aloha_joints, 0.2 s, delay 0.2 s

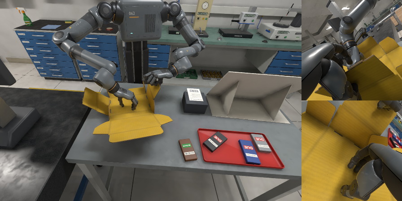R joints 25 65 -45 112 86 -50 -41, 490 -188 19, 1 0 -100, 25 97 0, 41, tips 18 16 123, 26 73 124, 6 74 124, -15 76 121. L joints 27 40 -41 113 92 -43 -46, 476 -53 118, 5 -54 -84, -7 84 -54, 28, tips 17 -16 107, 27 -77 109, 6 -44 75, -13 -41 66. Torso joints 716. Base. Camera 1089 -254 584, -71 24 -66, 30 95 3
[0.466, 0.700, -0.707, 1.972, 1.610, -0.759, -0.801, 0.29, 0.017, -0.016, 0.107, 0.027, -0.077, 0.109, 0.006, -0.044, 0.075, -0.013, -0.041, 0.066, 0.441, 1.142, -0.782, 1.946, 1.509, -0.881, -0.712, 0.43, 0.018, 0.016, 0.123, 0.026, 0.073, 0.124, 0.006, 0.074, 0.124, -0.015, 0.076, 0.121, 0.716, 0.000, 0.000, 0.000]

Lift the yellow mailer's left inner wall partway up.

[0.612, 0.658, -0.826, 1.988, 1.364, -0.799, -0.487, 0.29, 0.018, -0.017, 0.107, 0.027, -0.078, 0.109, 0.006, -0.044, 0.074, -0.013, -0.039, 0.067, 0.429, 1.124, -0.793, 1.914, 1.518, -0.868, -0.751, 0.27, 0.018, 0.024, 0.123, 0.026, 0.071, 0.124, 0.006, 0.073, 0.124, -0.015, 0.076, 0.121, 0.716, 0.000, 0.000, 0.000]
